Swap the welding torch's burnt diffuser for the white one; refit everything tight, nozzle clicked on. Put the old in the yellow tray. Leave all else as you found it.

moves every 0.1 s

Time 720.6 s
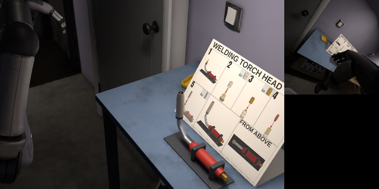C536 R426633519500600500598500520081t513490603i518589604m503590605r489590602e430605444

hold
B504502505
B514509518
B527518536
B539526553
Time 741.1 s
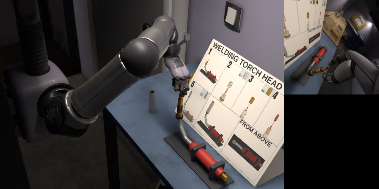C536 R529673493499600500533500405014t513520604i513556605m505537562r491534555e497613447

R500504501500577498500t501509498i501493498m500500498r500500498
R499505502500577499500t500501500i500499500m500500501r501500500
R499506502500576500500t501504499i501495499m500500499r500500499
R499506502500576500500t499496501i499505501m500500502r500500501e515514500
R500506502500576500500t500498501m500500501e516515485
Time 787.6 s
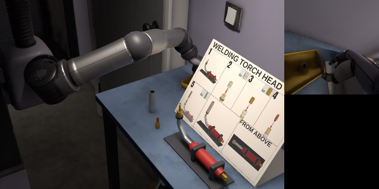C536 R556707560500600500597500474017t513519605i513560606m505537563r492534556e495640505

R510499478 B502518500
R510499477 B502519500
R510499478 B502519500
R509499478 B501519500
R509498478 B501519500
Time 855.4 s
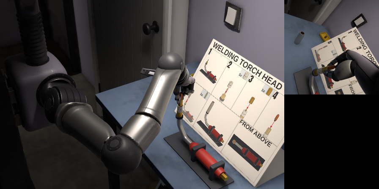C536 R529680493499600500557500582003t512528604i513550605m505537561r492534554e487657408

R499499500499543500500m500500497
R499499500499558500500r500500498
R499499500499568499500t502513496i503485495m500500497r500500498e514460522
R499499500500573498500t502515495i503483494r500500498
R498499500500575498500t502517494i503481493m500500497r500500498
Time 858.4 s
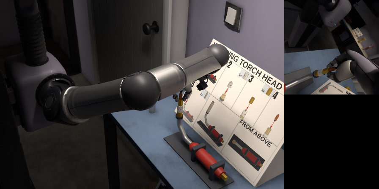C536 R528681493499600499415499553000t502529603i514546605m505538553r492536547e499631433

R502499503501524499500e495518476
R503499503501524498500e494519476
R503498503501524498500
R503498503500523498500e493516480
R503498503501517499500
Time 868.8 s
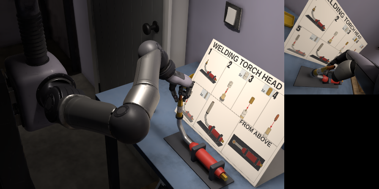C536 R530681493501600500600499502003t512527604i514548606m505537552r492536546e492642417

R499499501500508500500
hold
hold
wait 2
R499499501500501500500t507514496i501487495
Rt502505499i500495499
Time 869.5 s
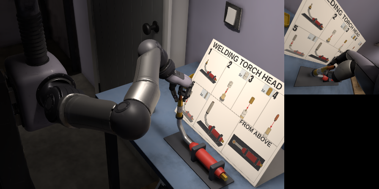C536 R530681493501600500600499497003t512527604i514548606m505537552r492536546e493640418

R499499501499502500500t500499500i500501500
Rt500498500i500502500
R499499500500502500500t501497500i500503500
R499497500500501500500t501496500i500504500
R498488501500497500500t501489500i499514499m500499504r500499504
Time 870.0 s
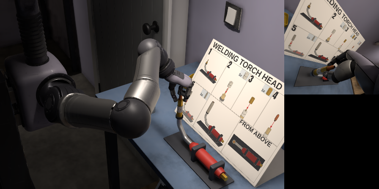C536 R529680493500600500600500495010t512523604i514553606m505537552r492536546e493639419

R498476502500492500500t501492500i499511499r500498506
R495463508500486500500m500498506r500498507e497497498
R491456516500480500500m500500505e500495503
R482465532500477500500m500500505r500500503e504487513
R474479547500475500500m500501504r500500502e507479523
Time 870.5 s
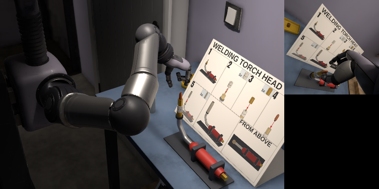C536 R526667498500600500599500516021t513516604i513563605m505536560r492534554e492638419

R468491559500475500500e509473531
R465498564500475500500
R464503565500474500500
R465510563500473500500
R468525556500476500500
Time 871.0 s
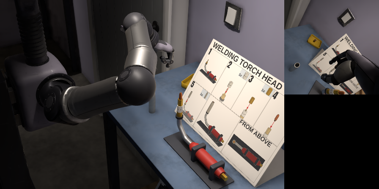C536 R514668522501600499587500548021t513516604i513563605m505537562r492534555e496627433

R474540547501482500500e512491537
R482553533501489500500
R489560520501494501500
R494555509
R496544503
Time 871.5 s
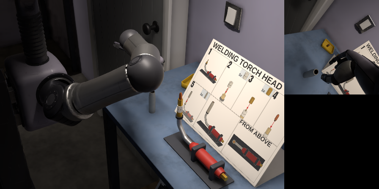C536 R508687533500600500580500560021t513516604i513563605m505537562r492534555e501626445

R498527501
hold
hold
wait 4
Rt500499500i500501500m500500501
Rt500494501i501507501m499501510
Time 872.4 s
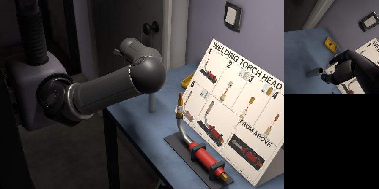C536 R508692533500600500580500560022t513516604i513563605m505537562r492534555e503628446

Rt500485501i503517501m499508527
Rt500478500i504523500m499532540
Rt500479498i503518498m500550533
Ri504511498m501542517
Rm501528502
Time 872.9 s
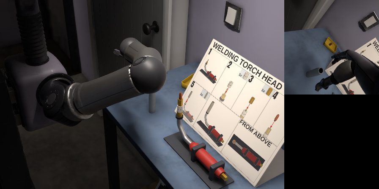C536 R508692533500600500580500560073t512493604i517587605m504572606r492534555e503628446

Rm501511499
Ri501500500
R499506501t500508501i501492501m500490500
R499517501t500511501i501488501m500488500
R499528501t500514501i500487501m500488500
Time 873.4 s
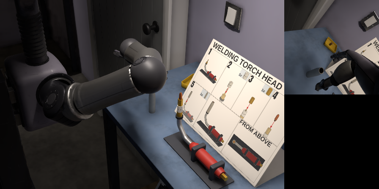C536 R508694533500600500580500560073t513496604i520582605m505581605r492534555e503628447

R498534501t500512500i500488500m500488500
R498534501t500512500i500488500m500488500
R499531501t500507500i500493500m500492500
R499525500t500507500i500499500m500498500
Rt500502500i500497500m500497500
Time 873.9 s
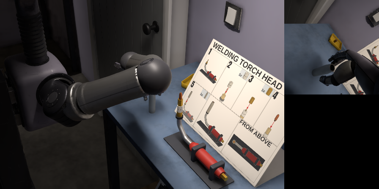C536 R508706533500600500580500560045t513511605i520568606m505568605r492534555e507632451

Rt500503500i500498500
Rt501509499i500493499m500494499r500500498
Rt500501500i500499500m500499500r500500501
Rt500508499i500495499m500496499r500500499
R499500501t499497500i500501500m500501500r500500501
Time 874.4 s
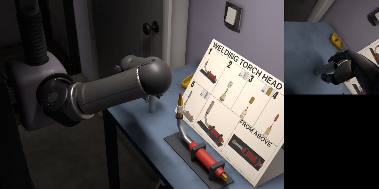C536 R508708533500600500580500560035t513516604i520564605m505564605r492533555e507633451

Rt500504500i500495500m500495500
hold
hold
Rt500504500i500496500m500496500
Rt500504500i500496500m500496500
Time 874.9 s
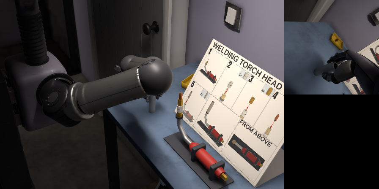C536 R508708533500600500580500560025t513521604i520558605m505558605r492534555e507633451

Ri500496500m500496500
Rt500504500i500495500m500496500
Rt500499500i500495500m501500500
Rt500501500i499500500
Rt500506498i499498499m500497499
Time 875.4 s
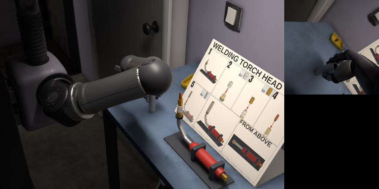C536 R508708533500600500580500560021t513521605i520554606m506556605r492534555e507633451

Rt501513496i499497498m499495498r500500498
Rt501509498i500497499m499496499
R499498501t501508498i500496499m500496498r500500497
R499496501t500508498m500495498
R499489501t500509498i499495499r500500498
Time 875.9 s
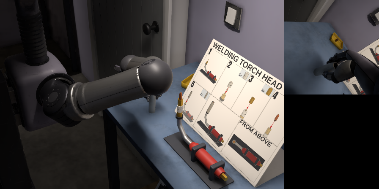C536 R508708533500600500580500560019t513524604i520555605m505555605r492534552e507633451

R499479501r500500498
R499465500i499495499r500500498e490488489
R499449501t501510498r500500498e487484485
R499438500t501511497i499494498m500494498r500500498e484482483
R499430501t501513496r500501498e482480484
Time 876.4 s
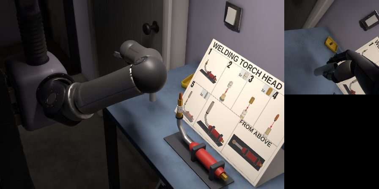C536 R508692533500600500580500560018t513524604i520554605m505555605r492534549e503628447

R498428500m500493498e482481485
R499427499t501514496i499493498r500501499e482483487
R502429493t501513496r500501499e483487485
R506431485e485492481
R513439473500501500500e487500474
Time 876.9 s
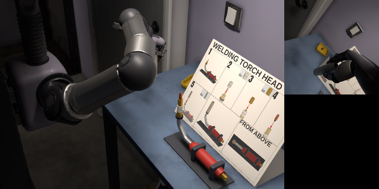C536 R509665530500600500580500560018t512524604i520554605m505555605r492535548e497622441

R520450461500503500500e489509467
R526464450500505500500
R530478443499506500500
R532489439499506500500
R533495438499506500500
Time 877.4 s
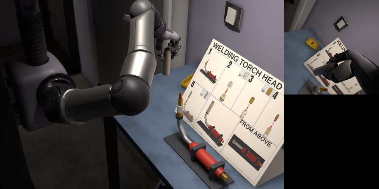C536 R520653510500600500584500554018t512524604i520554605m505555605r492535548e493629426

R531501442500505500500
R527507450500504500500
R520514463499503500500e497535478
R512519479e500528486
R505522491
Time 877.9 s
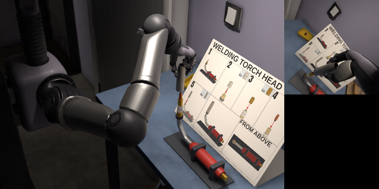C536 R529656494500600500586500551018t512524604i520554605m505555605r492535548e491643415

R501522498
R499518500
hold
R499505501
hold
